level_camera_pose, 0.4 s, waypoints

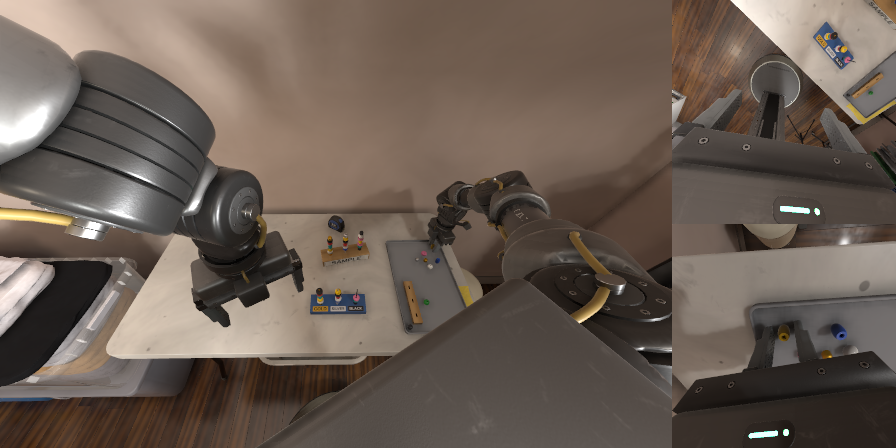R 406 760 581, -1 100 0, 18 0 -98, 28. L -117 351 160, 0 100 0, 88 0 47, 110. Base. Camera 781, 0 73 68, 100 0 0
R602690395499600500518500402028 L471588290500600500588500547110 B500500500

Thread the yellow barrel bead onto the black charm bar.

R602690395500600500518500402000
